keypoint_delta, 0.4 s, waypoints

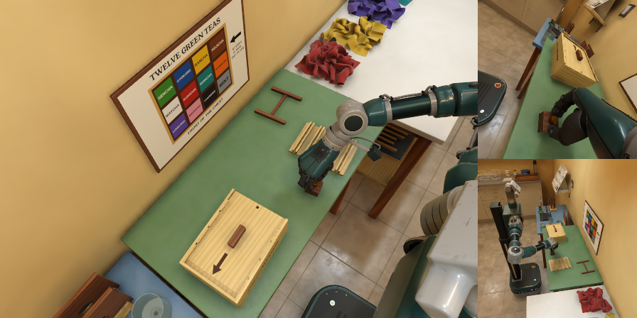R 144 840 434, 0 100 0, -82 0 -58, 23, tips 16 28 125, 23 65 126, 6 66 125, -10 40 66, -21 39 60. Base. Camera 887, -8 85 53, 100 9 0

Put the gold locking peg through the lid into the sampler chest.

R500505500481499487518499513t500508500i500490500m500492500r500501499l501500499 B500500500
